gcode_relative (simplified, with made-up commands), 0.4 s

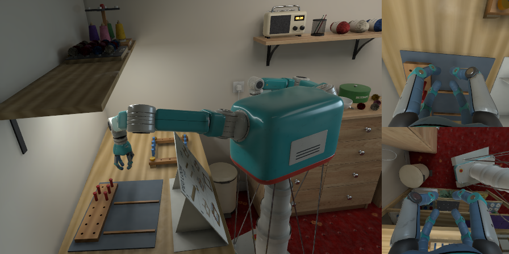R 367 -136 147, -2 1 -100, -50 87 2, 40, tips 0 -27 123, 27 0 123, 0 26 123, -26 0 123. L 346 619 109, 0 0 -100, 41 -91 0, 26, tips 0 20 123, 20 0 123, 0 -20 123, -20 0 123. Base. Camera -718 775 792, 81 -38 -44, -45 -89 -5

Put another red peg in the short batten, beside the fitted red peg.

T1 G91 G1 X0.0 Y0.0 Z0.0 A0.0 B0.0 C0.0 S39.8
T2 G91 G1 X-8.2 Y66.5 Z-12.3 A-0.2 B0.0 C0.2 S26.4
